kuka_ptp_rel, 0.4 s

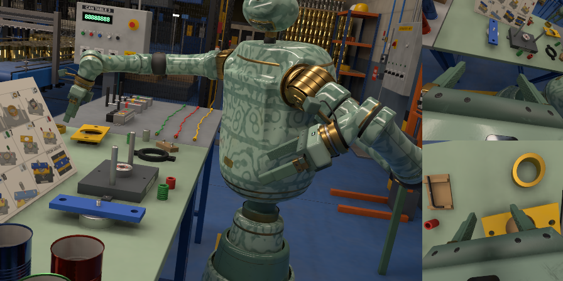R joints 82 59 -77 83 -138 91 20, 585 -428 93, 29 -11 -95, -36 -93 0, 72. L joints -39 49 73 119 -95 99 -68, 309 462 215, 59 -55 -59, -60 -79 14, 110. Torso joints 325. Base. Camera 791 1163 470, -42 -87 -25, -91 40 13

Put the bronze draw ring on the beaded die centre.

R: PTP_REL {A1 -0.09, A2 -2.42, A3 1.64, A4 -19.44, A5 2.63, A6 -3.63, A7 -5.59}
